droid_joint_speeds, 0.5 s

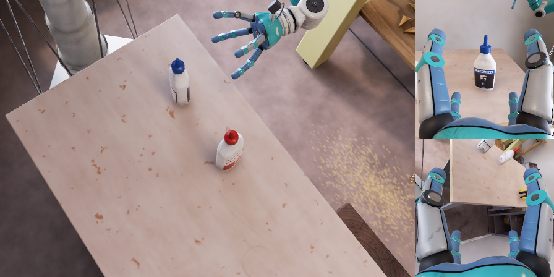R joints 52 39 -16 104 104 -87 52, 430 -103 316, -9 82 -56, 98 16 8, 126, tips 0 -73 123, 72 0 123, 0 72 123, -72 0 123. L joints -36 50 29 90 -28 85 -144, 234 504 146, 57 -82 1, -57 -39 73, 126, tips 0 73 123, 73 0 123, 0 -73 123, -73 0 123. Torso joints 563. Camera 860 553 1209, -35 -5 -93, -16 99 1

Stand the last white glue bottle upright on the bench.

done
